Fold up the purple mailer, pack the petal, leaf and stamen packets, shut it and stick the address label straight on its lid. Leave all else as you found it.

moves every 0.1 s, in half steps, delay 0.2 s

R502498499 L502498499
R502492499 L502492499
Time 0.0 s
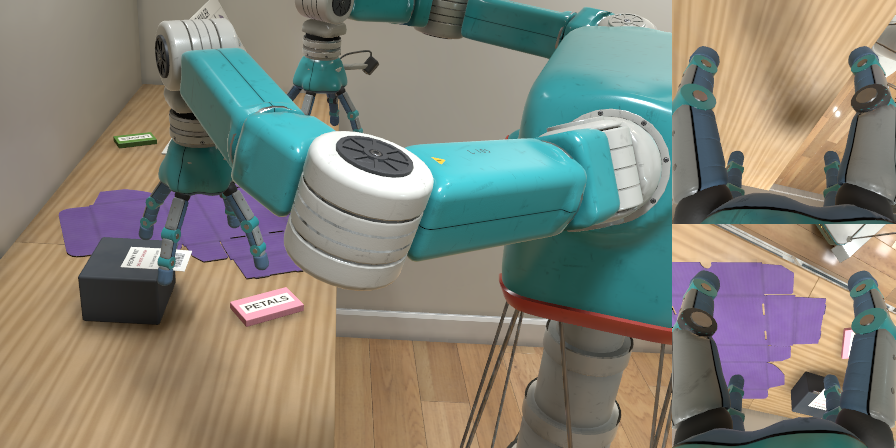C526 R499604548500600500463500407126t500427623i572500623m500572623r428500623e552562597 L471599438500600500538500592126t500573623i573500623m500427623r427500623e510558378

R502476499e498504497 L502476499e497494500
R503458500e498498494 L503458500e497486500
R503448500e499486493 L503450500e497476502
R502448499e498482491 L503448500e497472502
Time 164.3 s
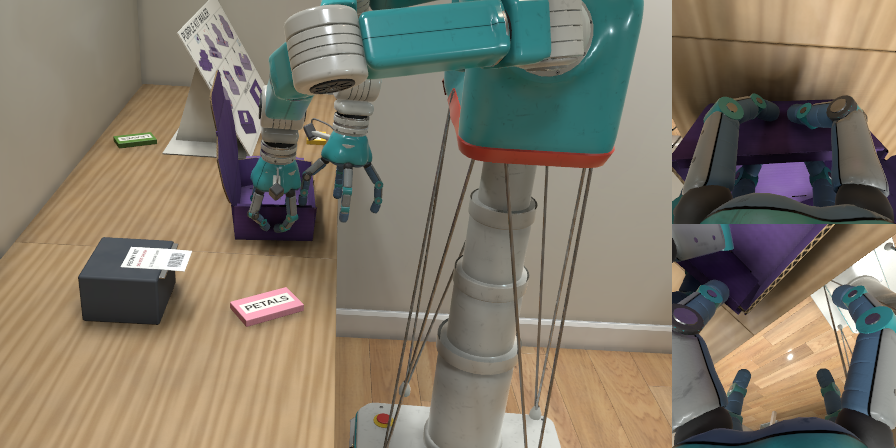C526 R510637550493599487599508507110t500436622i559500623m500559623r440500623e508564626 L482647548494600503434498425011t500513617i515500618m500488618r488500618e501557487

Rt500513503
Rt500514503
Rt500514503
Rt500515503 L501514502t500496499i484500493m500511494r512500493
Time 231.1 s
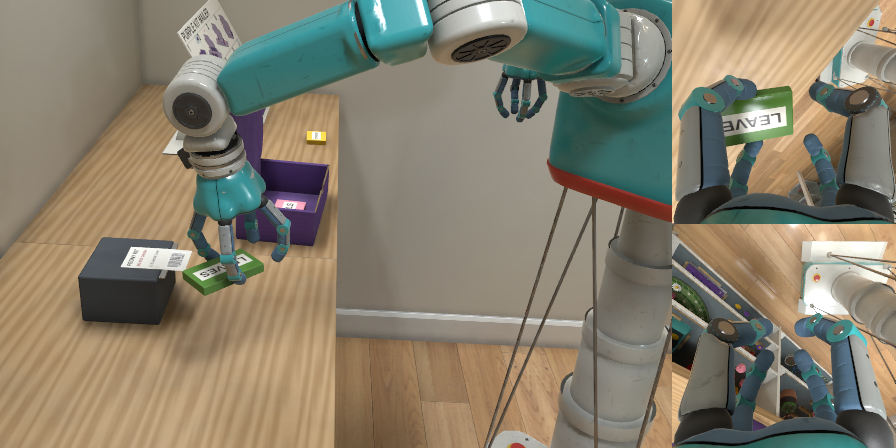C526 R599615620500600500505500400032t500477623i522500623m500522623r478500623e653547665 L486611450520596517508481598064t500538623i540500623m500461623r463500623e543531432

R500500503 Li470500491 B499502526
L498498504i470500490m500531489 B509502523
Li469500490 B520503527
Lm500532489 B530503533
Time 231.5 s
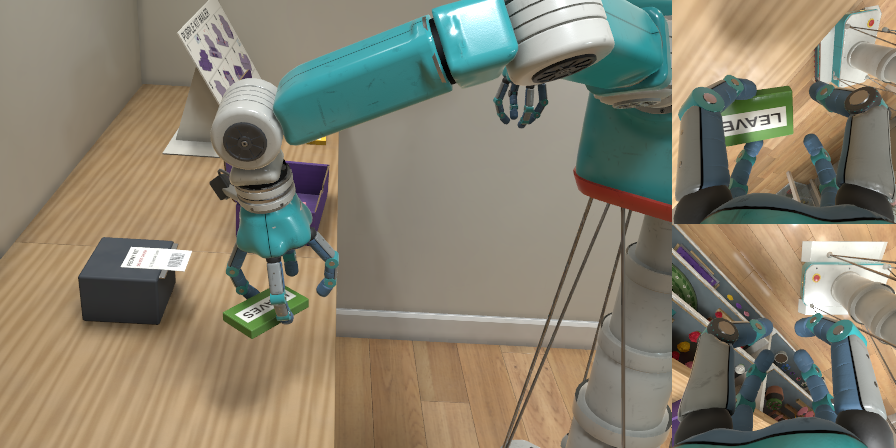C526 R594615614500600500514500401032t500477623i522500623m500522623r478500623e641547665 L497611434519596519499481598063t500538623i540500623m500461623r463500623e553531422

B539503536
Li468500489 B546504544
B552504554
L500498497m500533488 B555505558
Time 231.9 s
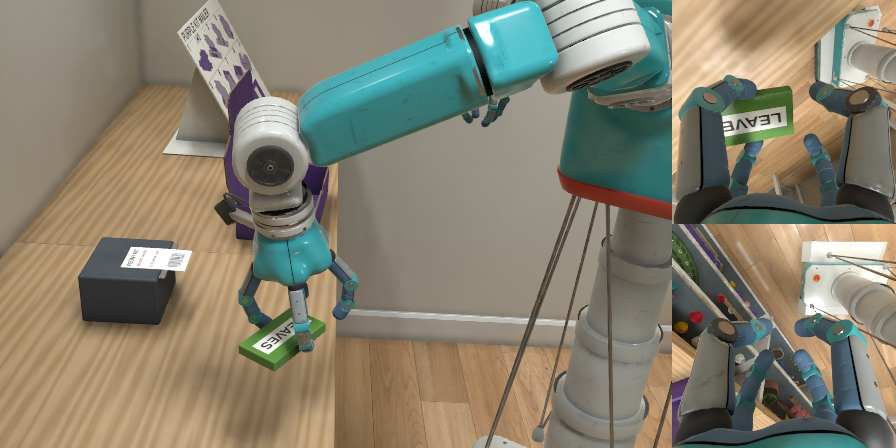C526 R570615614500600500528500404032t500477623i522500623m500522623r478500623e607547672 L500611422516596521485481597063t500538623i540500623m500461623r463500623e558531418

Li467500489 B555506558
Li467500488 B554507555
B551509546
R499498498 Li466500488 B544510538
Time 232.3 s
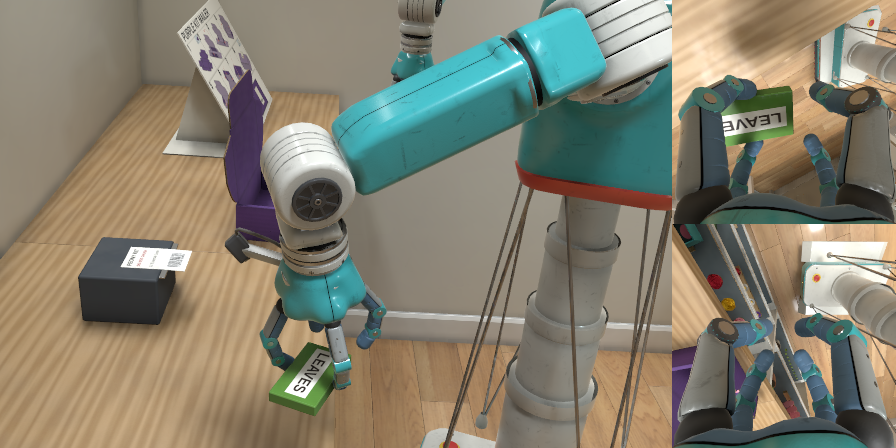C526 R533615609500600500549500413032t500477623i522500623m500522623r478500623e556547673 L509611405511596524463481591063t500538623i540500623m500461623r463500623e566531415

Lm500534488 B537511529
L502498499 B527512516
R504496502 L498498501i465500487m500534487 B517514502
B506515489
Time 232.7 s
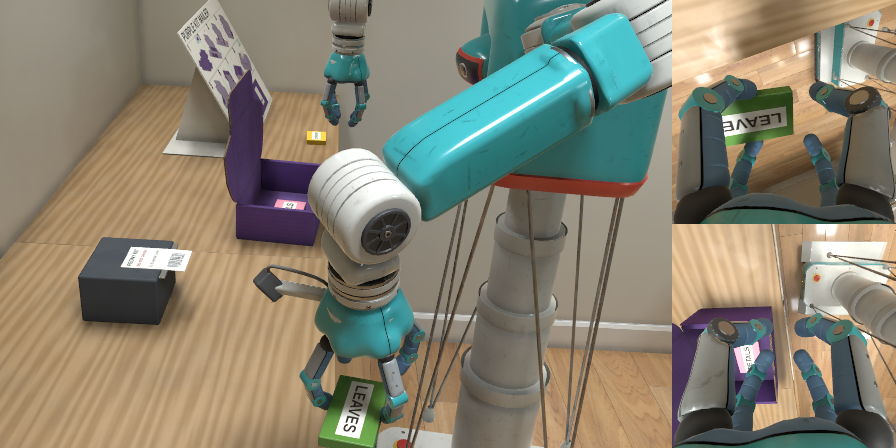C526 R506616600500600500563499423032t500477623i522500623m500522623r478500623e521547669 L516611396507596526449481584063t500538623i540500623m500461623r463500623e571531415

Lm500535487
hold
Li464500487
Li464500486m500535486
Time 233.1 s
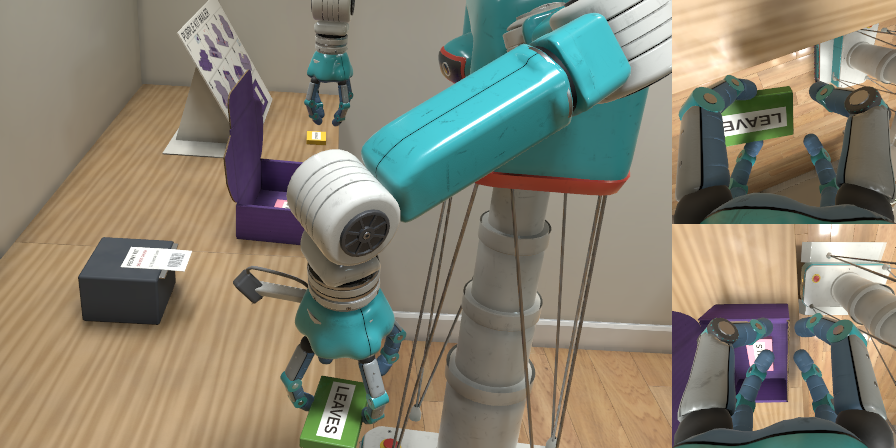C526 R504615602500600500562500422032t500477623i522500623m500522623r478500623e522547670 L510611397507596525450481584063t500538623i539500623m500461623r463500623e565531415

Lm500536486
Li464500486
Li463500486
hold
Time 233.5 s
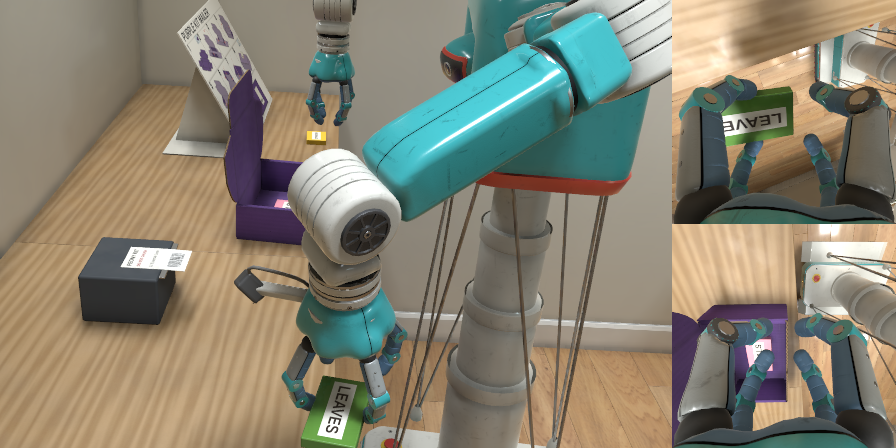C526 R504615602500600500562500422032t500477623i522500623m500522623r478500623e522547670 L511611397507596525450481584063t500538623i539500623m500461623r463500623e565531415

Li463500485m500537485
B500500500
hold
R501498502500498500500t500497500i504500500m500503500r497500500 L500498503500502500500
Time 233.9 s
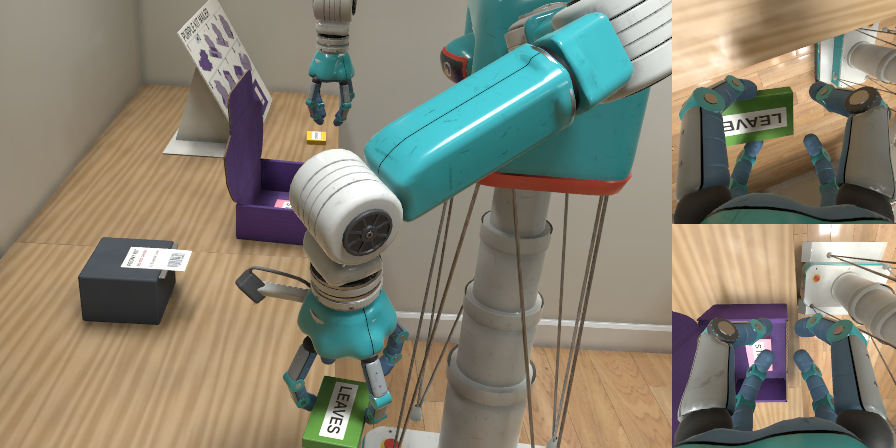C526 R503615602500600500563500422032t500477623i522500623m500522623r478500623e521547670 L511611397507596525449481584063t500538623i539500623m500461623r463500623e565531415

R502500509500488500500t500488500i512500500m500512500r488500500 L497498525498514504500
R502502519497476500500t500480500i520500500m500520500r480500500 L494500553497530510500
R498506530496460501500t500477500i524500500m500524500r476500500 L492502580494548512500
R497510538496446501500 L489502600494560515500
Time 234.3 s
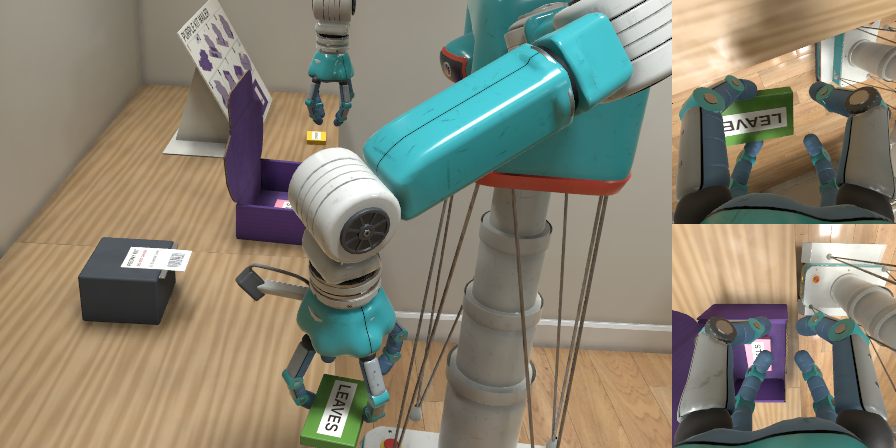C526 R504616603500600499568499426045t500470623i528500623m500528624r472500624e523547672 L510611401507597524456481588063t500538623i539500623m500461623r463500623e568530416

R498512542494440499500t500491500i511500500 L488504608494564515500
R498510542493438501500 L490504610493564513500
R496510544494438502500 L490504610493566511500
R496510544495436504500 L488504611493566511500
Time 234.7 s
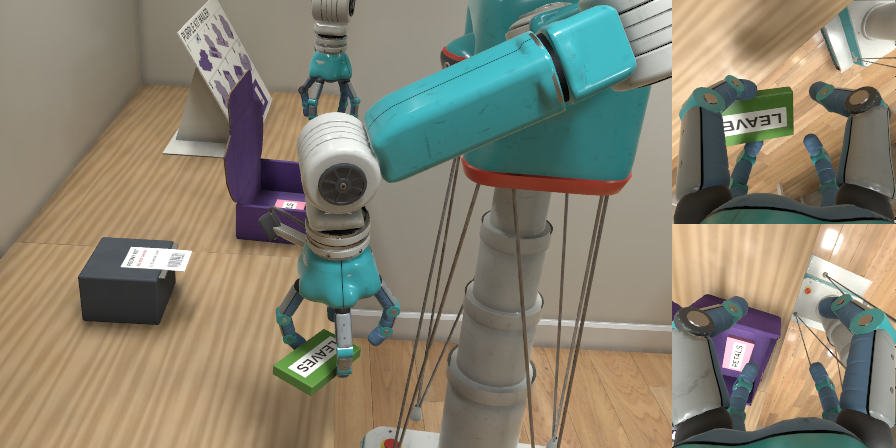C526 R503618611501600496591498459084t500451623i549500623m500548624r452500624e529548680 L508613422505599516501484599063t500538623i539500623m500461623r463500623e570528416

R498512542495436504500 L488506611493566511500
R497512541494436505500e529498528 L488506611493566508500
R496512544494436505500 L489504613492566506500
R496510544494438505500 L488504611491566505500
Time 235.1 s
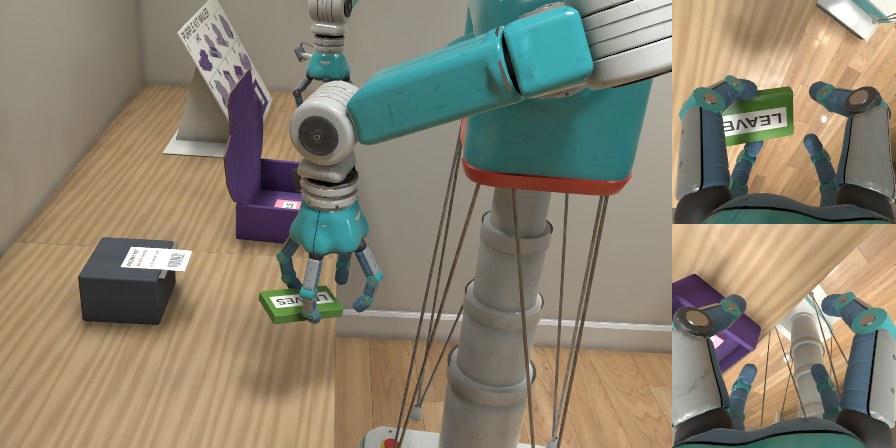C526 R502621620500600492600500505086t500450623i550500623m500549624r451500623e536549687 L506614446503600507550492586063t500538623i539500623m500461623r463500623e562530416

R496510544494438505500 L490504610491566502500e406522520
R495510542495436507500 L491504611491566502500
R496512544493436508500 L490504610490566500500
R498512542493438508500 L490506610492566499500
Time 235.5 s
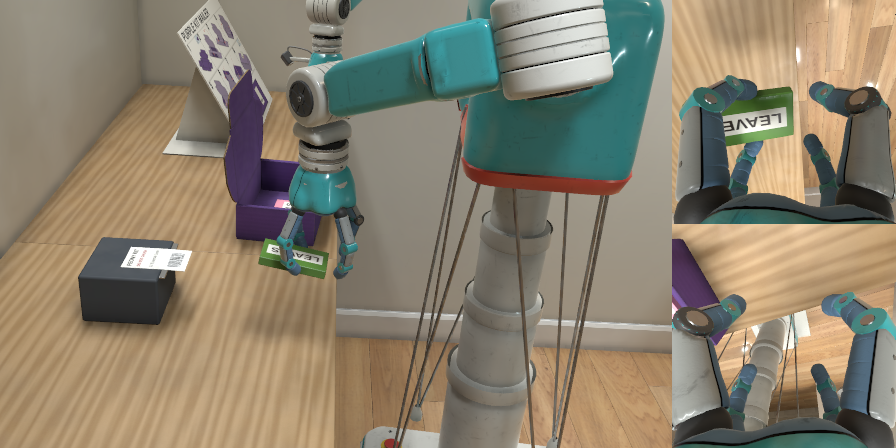C526 R501624630501599488586505550086t500450623i550500623m500549624r451500623e542549692 L503616470502600499586499551063t500538623i539500623m500461623r463500623e542535420

R498510542493436508500 L489506613490566497500
R495510542495436509500 L492506613489564496500
R495512542493438511500 L490506610489560496500e398520603
R498512542493436511500 L490508610491558495500e410516612
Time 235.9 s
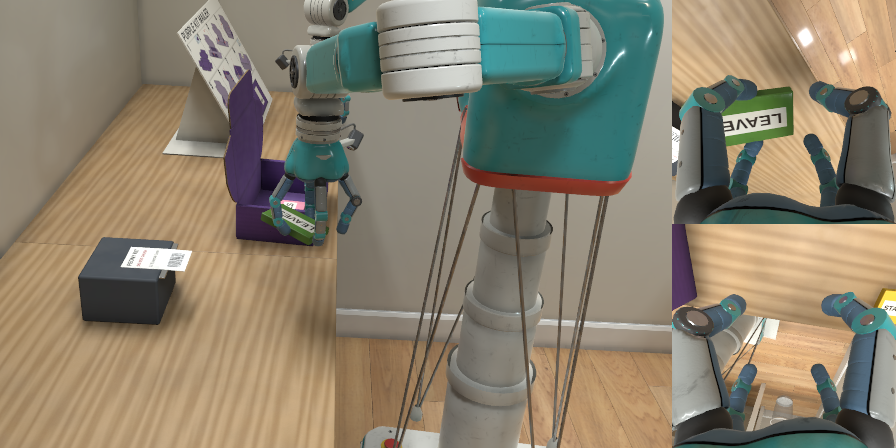C526 R500627640501599485554512583086t500450623i550500623m500549624r451500623e548550696 L501617494500599490600500503063t500538623i539500623m500461623r463500623e517542436

R498510542493436511500 L488510611492554493500e423518616
R495510542493438511500 L484512609492548493500
R495512542494438512500 L483516608492542493500
R497510541494440512500 L481516602493538495500
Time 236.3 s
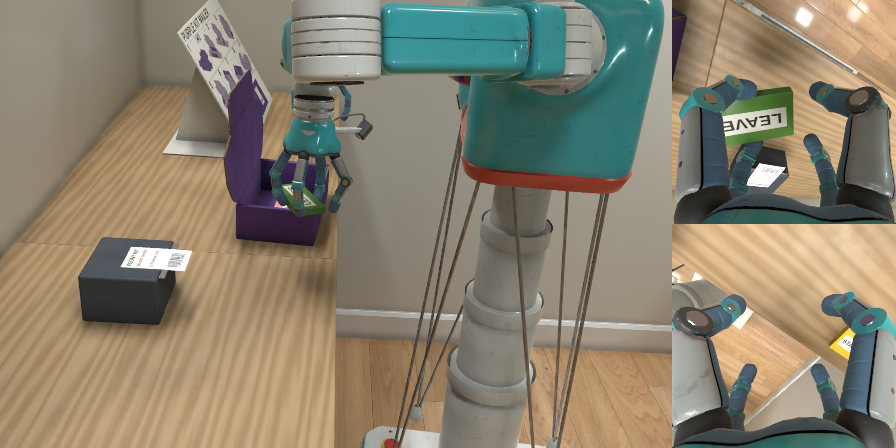C526 R498630649501598481509519598086t500450623i550500623m500549624r451500623e553551699 L498620517499598483592494462063t500538623i539500623m500461623r463500623e500546461

R501506527496460508500 L488510565498524497500
L499502524
L503498500
R500496497
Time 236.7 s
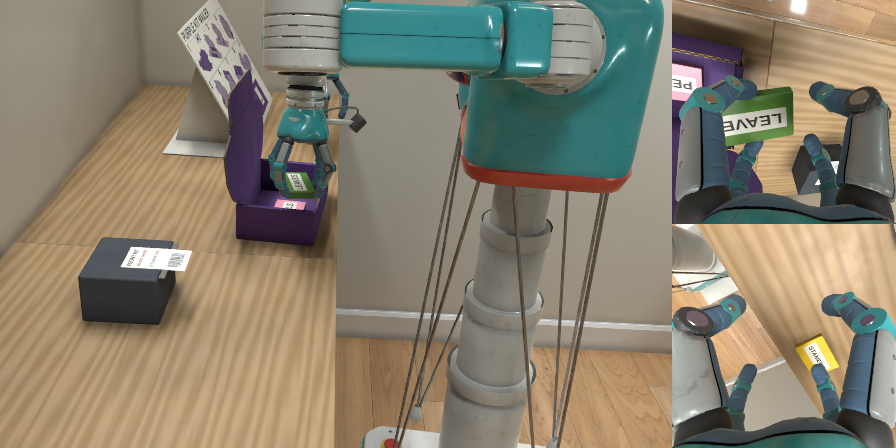C526 R498632656501598478474521594086t500450623i550500623m500549624r451500623e555552700 L494623535498598479581489443063t500538623i539500623m500461623r463500623e495549477

hold
hold
hold
L500496497
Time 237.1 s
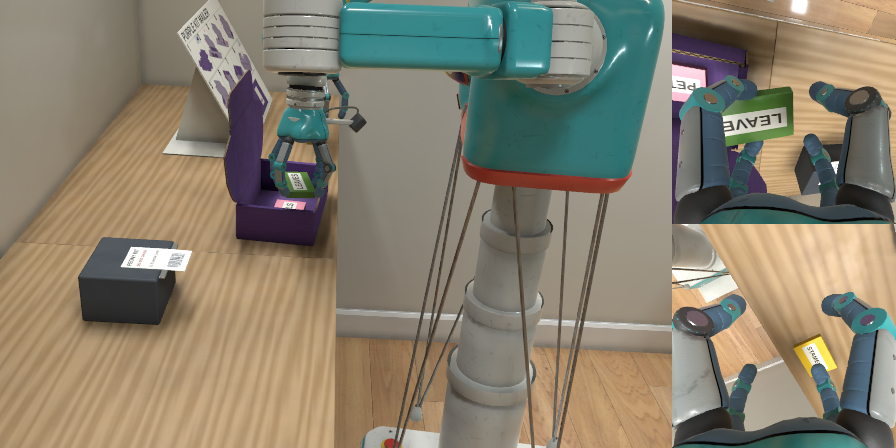C526 R498632656501598478474521594086t500450623i550500623m500549624r451500623e555552700 L494623535498598479581489443063t500538623i539500623m500461623r463500623e495549477

hold
hold
hold
R499502518497474505500 L492508545497512500500
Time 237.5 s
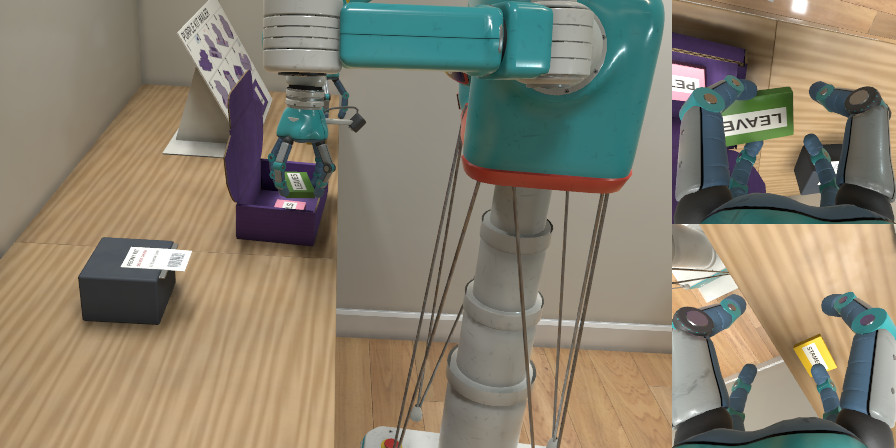C526 R498632656501598479474521594086t500450623i550500623m500549624r451500623e555552700 L494623534498598479581489443063t500538623i539500623m500461623r463500623e495549477

R498508537494448512500 L481518589495524497500
R497512545493440513500 L477522607493528495500
R497512541493444513500 L478520601495528494500
R498506530494454512500 L481516583496524495500
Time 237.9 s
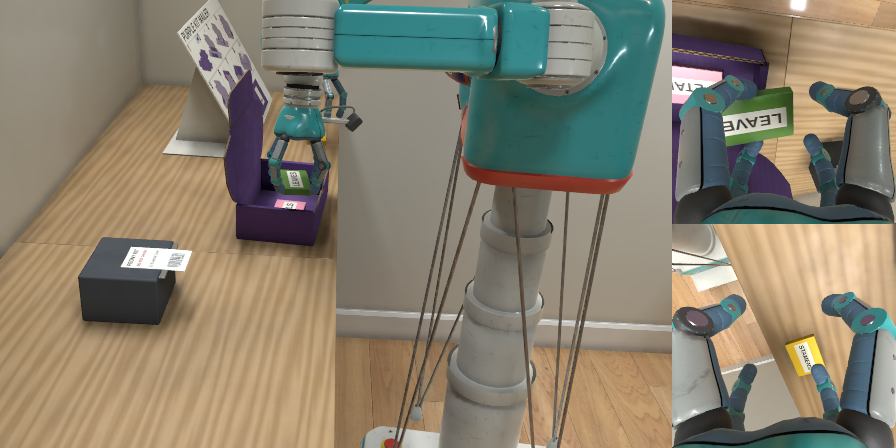C526 R497634661501597477451521584086t500450623i550500623m500549624r451500623e557553701 L491625547498597477574486435063t500538623i539500623m500461623r463500623e494553493

R499504521497468510500 L487510561498516497500
R501502512499484506500 L493504533499510498500
R501498502
L502498499501500502500
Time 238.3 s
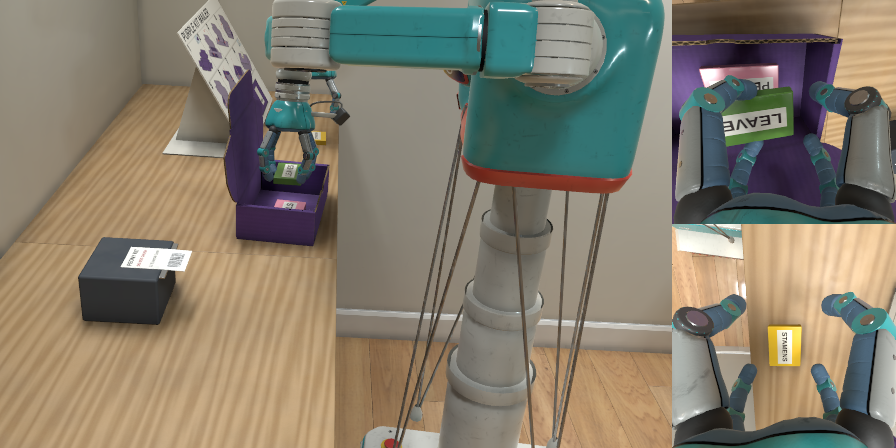C526 R496636667501597474426518565086t500450623i550500623m500549624r451500623e559555701 L487629563498597474563481424063t500538623i539500623m500461623r463500623e496556509

hold
L502498499
L502500499
L504516505500498500500
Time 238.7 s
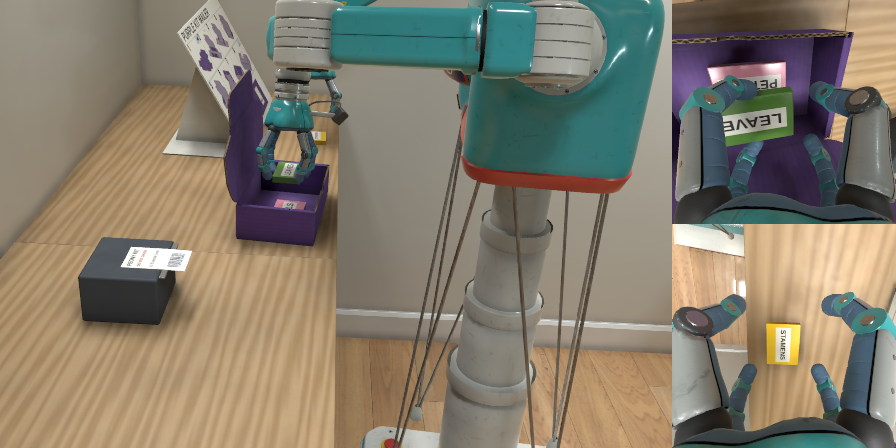C526 R496636667501597474426518565086t500450623i550500623m500549624r451500623e559555701 L487629564497597474562482424063t500538623i539500623m500461623r463500623e496556509

L504532512500496500500
L503544510
L502546503
L502542499
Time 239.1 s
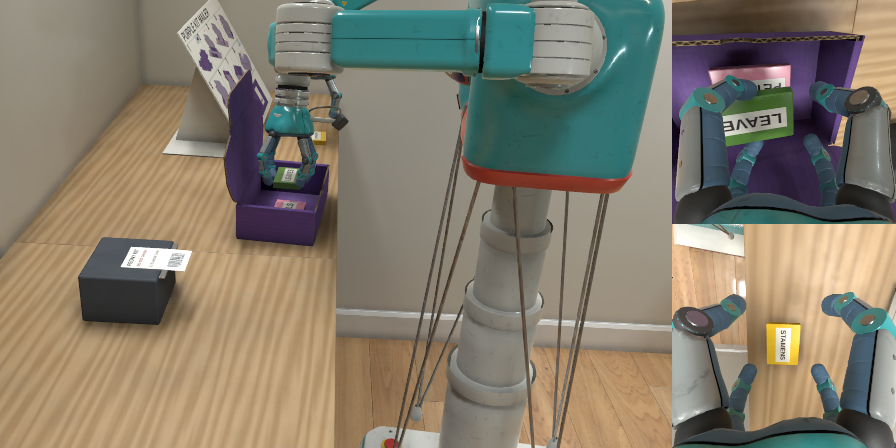C526 R496636667501597474426518565086t500450623i550500623m500549624r451500623e559555701 L487634565498597474563481425063t500538623i539500623m500461623r463500623e497561511

L502532499
L503524500
L503516500
L502508499
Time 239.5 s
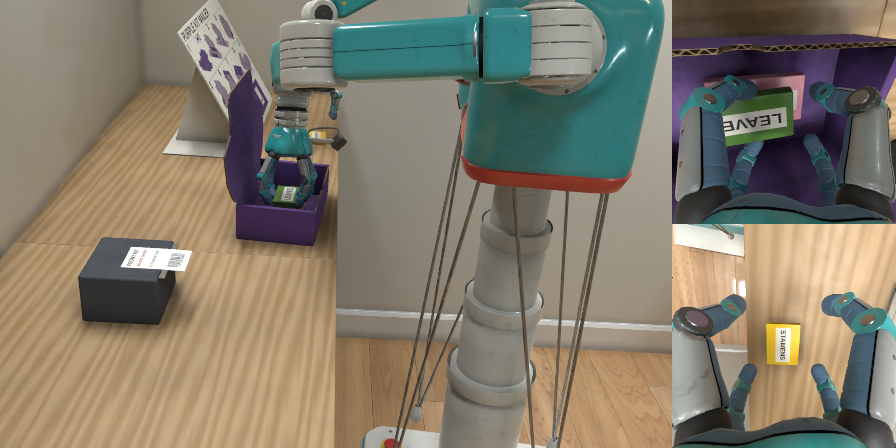C526 R496636667501597474426518565086t500450623i550500623m500549624r451500623e559555701 L487643565498597474563481425063t500538623i539500623m500461623r463500623e498566513

hold
hold
hold
Lt500508500i470500489m500530489r491500500
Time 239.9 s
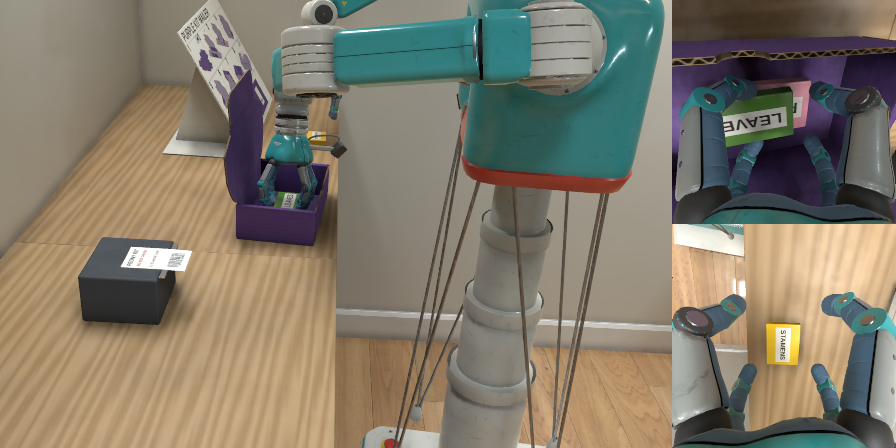C526 R496636667501597474426518565086t500450623i550500623m500549624r451500623e559555701 L487645565498597474563482425063t500538623i539500623m500461623r463500623e498567513

L500496497t500511500i474500491m500526491r489500500
L501496494i475500492m500525492
L501494494i477500493m500523493
L500482497i478500494m500522494
L502464499i480500494m500520494
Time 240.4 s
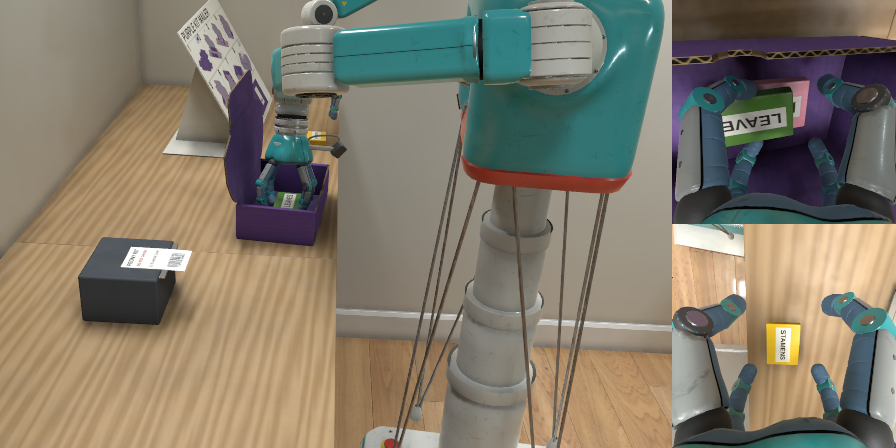C526 R496636667501597474426518565086t500450623i550500623m500549624r451500623e559555701 L487645564498597474564482425074t500548623i539500623m500460623r453500623e498566512

L502440499i482500495m500519495
L500424500i483500495m500517495
L500426500i485500496m500516496
L503442500i486500497m500514497
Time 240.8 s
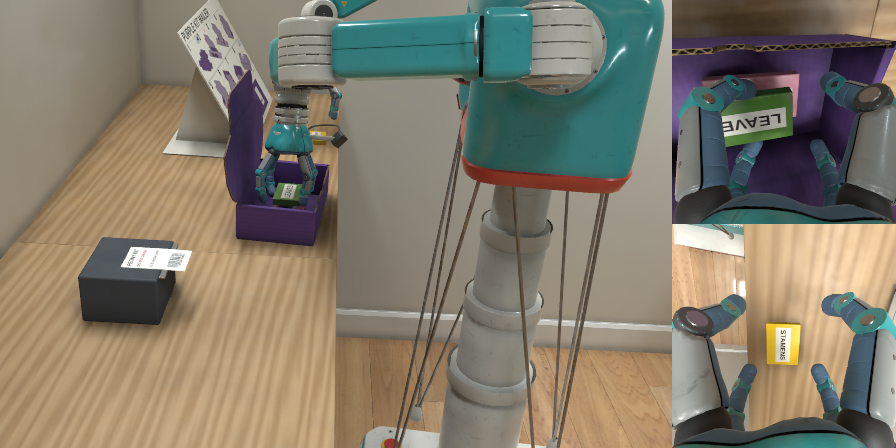C526 R496636667501597474426518565086t500450623i550500623m500549624r451500623e559555701 L487636564498597474563482425075t500548623i540500623m500460623r452500623e497559510

L503466500i488500497m500513497
L502486499i489500498m500512498
Li490500498m500510498
Li491500499m500509499
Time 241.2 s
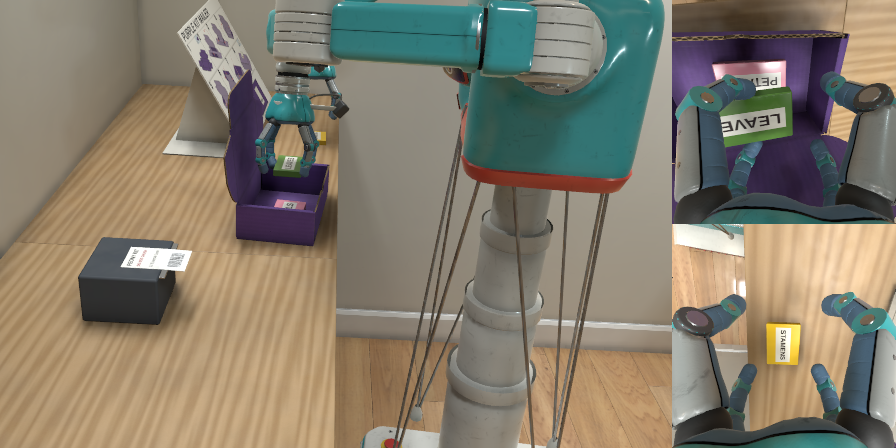C526 R496636667501597474426518565086t500450623i550500623m500549624r451500623e559555701 L487626564498597474563482425075t500548623i541500622m500459623r452500623e496554509

L501500502t500496500i492500499m500508499r504500500
L501518502t500495500i498500500m500502500r505500500
L502540503t500495500i499500501m500501501
L502554503t500495500i500500501m500500501r505500500
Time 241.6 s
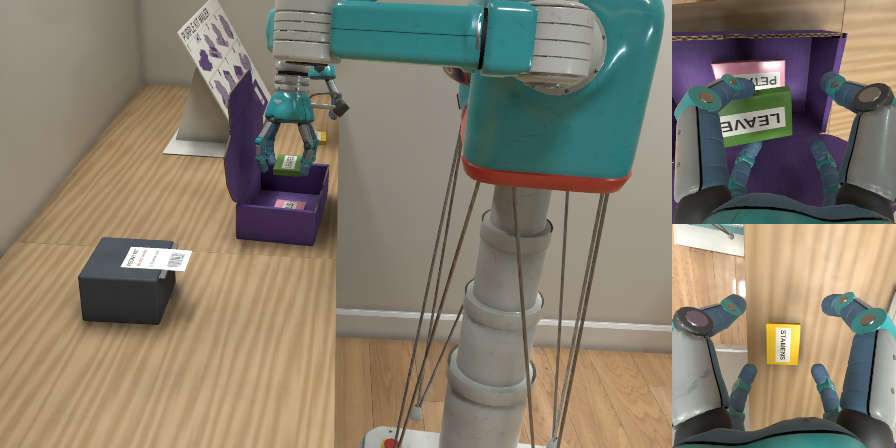C526 R496636667501597474426518565086t500450623i550500623m500549624r451500623e559555701 L487626564498597474563482425074t500547623i541500623m500459623r453500623e496556509

L502560503t500498500i496500500m500505500
L501552502t500495499i489500498m500511498r508500499
L504542502t500495499i487500498m500513498r509500499
L503530500r507500499
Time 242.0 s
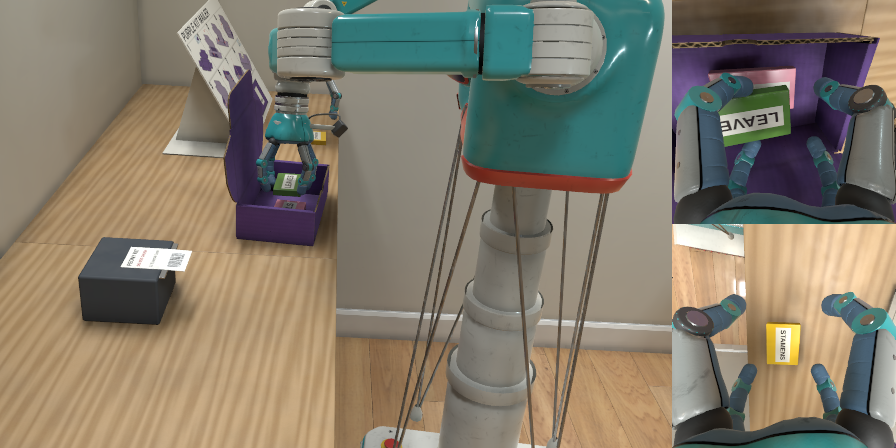C526 R496636667501597474426518565086t500450623i550500623m500549624r451500623e559555701 L487639565498597474563481425070t500542623i543500623m500458624r459500623e498563512

L502520499t500501500i498500500m500501500r497500500
L502510499
Lr495500501
Li497500500m500503500
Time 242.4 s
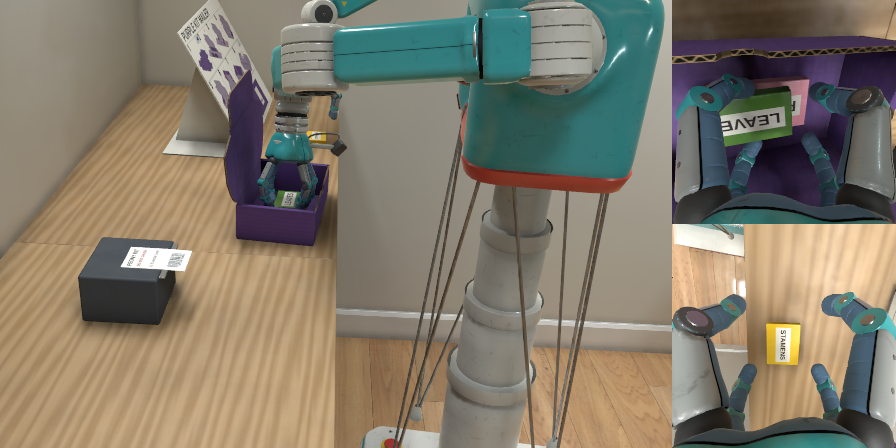C526 R496636667501597474426518565086t500450623i550500623m500549624r451500623e559555701 L487645565498597474563481425067t500538623i542500623m500458623r464500623e498566513

hold
L500496500t500505501i501500500m500499500r495500500
Lt500513501i510500500m500490500r487500500
L500496497t500512500i512500500m500488499
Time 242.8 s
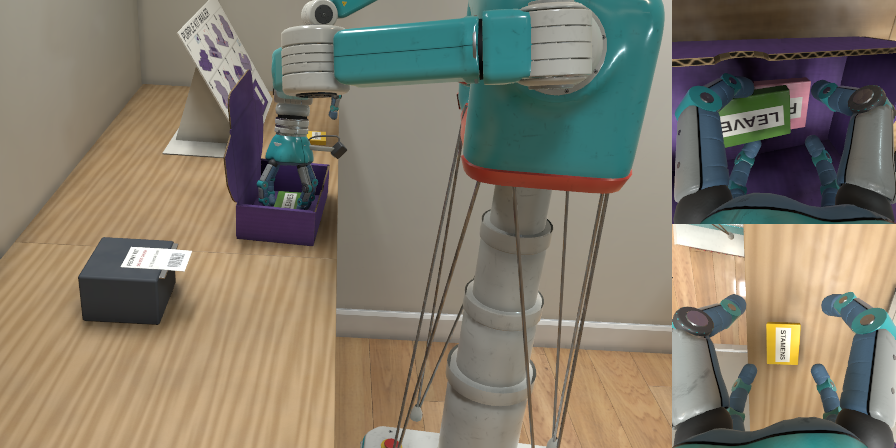C526 R496636667501597474426518565086t500450623i550500623m500549624r451500623e559555701 L487645565498597474563482425069t500540623i543500623m500457623r460500623e498566513

L502496496
L501496494i504500500m500496500
L501496494
L502496496m500501500
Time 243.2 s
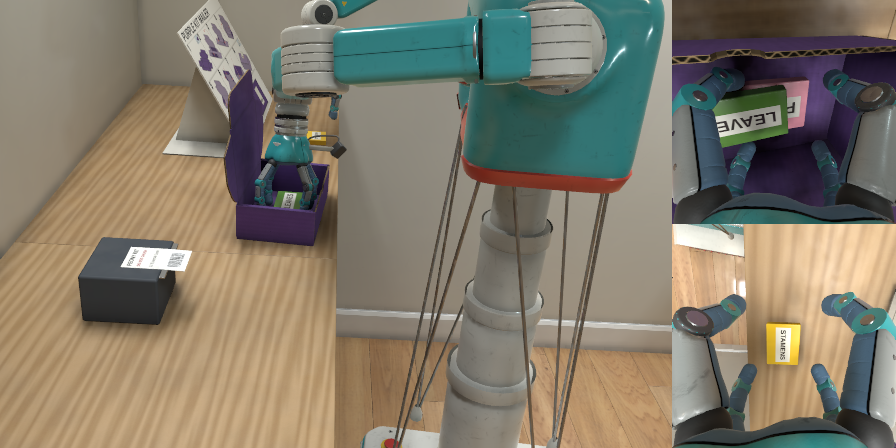C526 R496636667501597474426518565086t500450623i550500623m500549624r451500623e559555701 L487645565498597474564482425092t500552623i553500624m500447623r448500623e498566512

L502496496
hold
hold
hold
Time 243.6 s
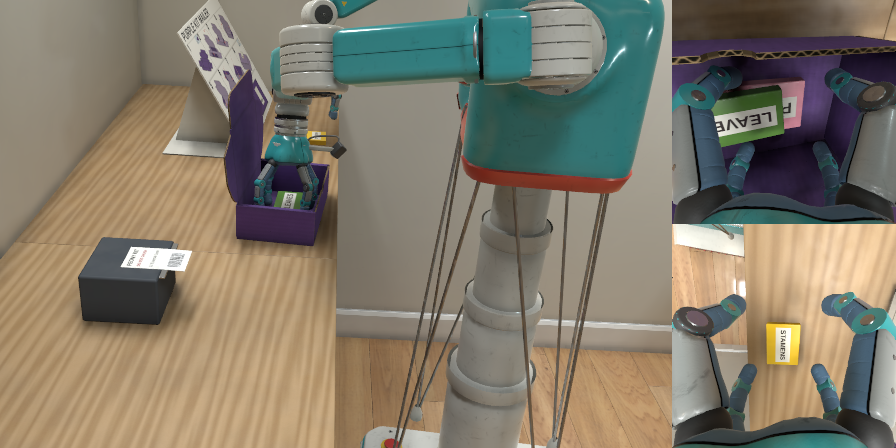C526 R496636667501597474426518565086t500450623i550500623m500549624r451500623e559555701 L487645564498597474564482425092t500552623i554500624m500447623r447500623e498566511

hold
R502500499 L502480499
R502502499 L502458499
R502504499 L500430500
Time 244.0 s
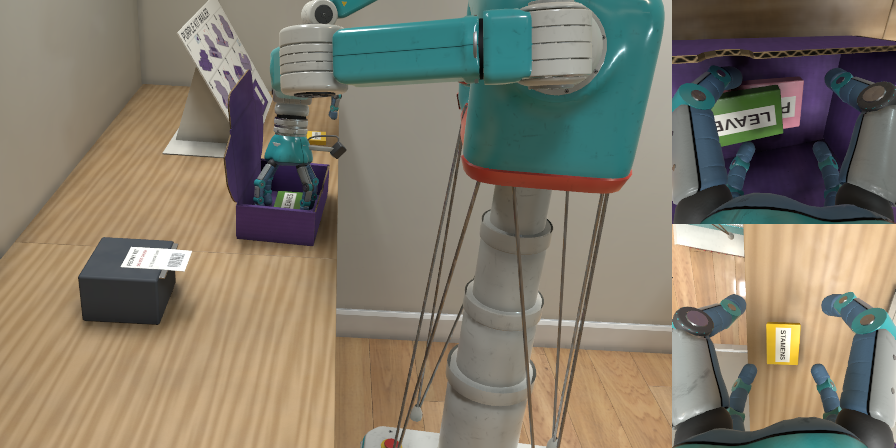C526 R496636667501597474426518565086t500450623i550500623m500549624r451500623e559555701 L487645564498597474563481425092t500552623i554500624m500447623r447500623e498565511

R502504499 L500414497501496502500
R502506499 L500422487507470505500
R502508499500502500500 L500442474515440509500
R502508499 L498464466519420508500
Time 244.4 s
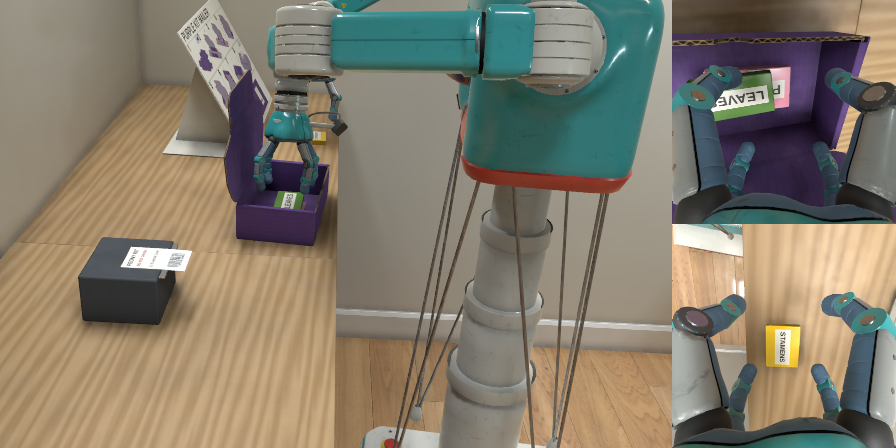C526 R496637667501597474426518565086t500450623i550500623m500549624r451500623e558556701 L487630563498597475567483427092t500553623i554500624m500447623r447500623e495555506

R502508499 L499478463521410504500
R502510499500502500500 L500484462521406501500
R500512497e489502496 L500484462519404498500
R502512496500502500500 L499484460516406495500
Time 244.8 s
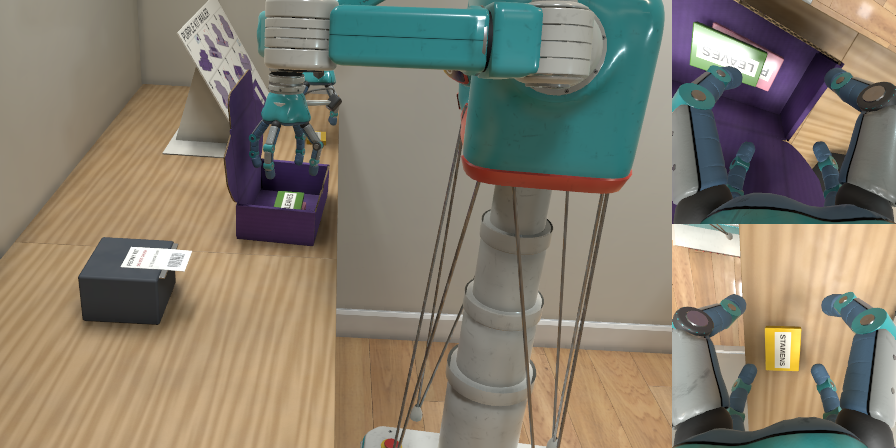C526 R496640667501597474427518565086t500450623i550500623m500549624r451500623e558557701 L487623556504599490597494477092t500553623i554500624m500447623r447500623e494553489

R502510496 L498484461515406490500
R502510499 L498484461516406488500
R502510499 L499488460514406486500e519500424
R500508497500502500500 L498488458512406483500e523496423
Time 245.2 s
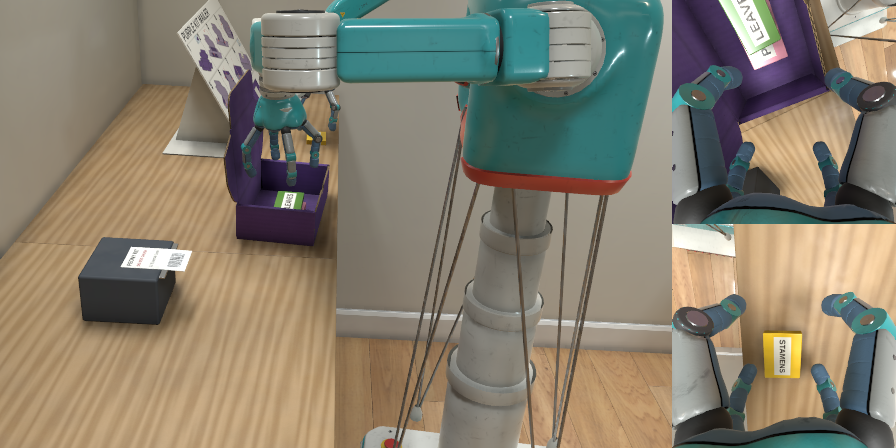C526 R496643666501597474427518566086t500450623i550500623m500549624r451500623e557558700 L486620548510599508588488545092t500553623i554500624m500447623r447500623e496555472

R502508496 L496488460514406479500e527502428
R503506498 L493490459516408478500e531504430
R502506499 L494492457514410476500e536500429
R502506499 L494494457513410472500
